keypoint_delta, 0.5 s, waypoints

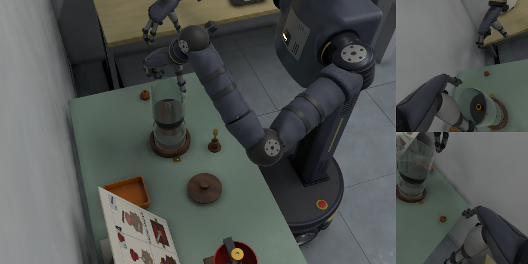R -107 895 1155, 0 100 0, -84 0 -55, 96, tips 15 -12 123, 24 106 124, 7 107 125, -10 40 66, -21 39 60. L -81 824 867, -1 100 -1, 80 0 -60, 96, tips 15 12 123, 23 -105 124, 6 -107 125, -10 -40 69, -22 -39 66. Camera 1107, 1 77 63, 100 -1 0

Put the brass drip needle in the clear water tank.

R500500500499500501500499499t500500500i501500500m500500500l500500499 L534483492478502510520499498t500485502i500514501m500515500r500500497l501501495
